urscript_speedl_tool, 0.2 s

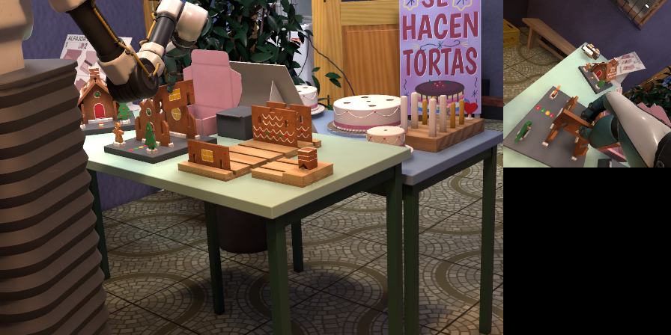R -261 353 2025, -5 100 2, -70 -5 71, 2, tips 16 36 124, 25 53 125, 8 54 125, -9 41 58, -21 38 54. Base. Camera 536, -2 29 96, 100 7 0

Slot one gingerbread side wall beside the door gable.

speedl(in_tool([0.002, -0.005, 0.104, 0.03, 0.03, 0.05]), a=5)
rq_move(255)
set_thumb([0.000, 0.000, 0.000])
set_index([0.000, 0.000, 0.000])
set_middle([0.000, 0.000, 0.000])
set_ring([0.000, 0.000, 0.000])
set_little([0.000, 0.000, 0.000])
set_base([0.000, 0.000, 0.00])
